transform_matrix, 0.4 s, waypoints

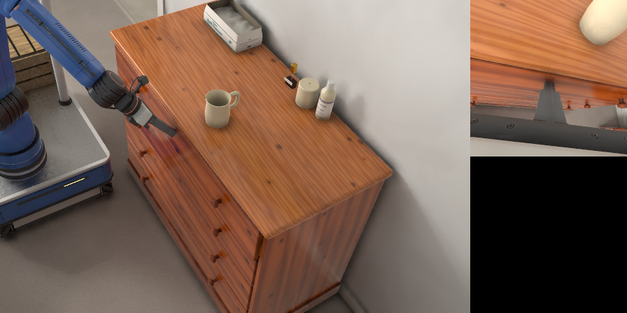R 798 347 117, 26 62 -74, 96 -8 27, 0. Camera 1911 -228 1427, -53 40 -75, 54 84 7
matrix: -0.105 0.960 0.258 0.798 0.779 -0.082 0.622 0.347 0.619 0.266 -0.739 0.117; gripper: 0.000

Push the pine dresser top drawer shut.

matrix: -0.113 0.963 0.245 0.795 0.768 -0.072 0.636 0.355 0.630 0.260 -0.732 0.117
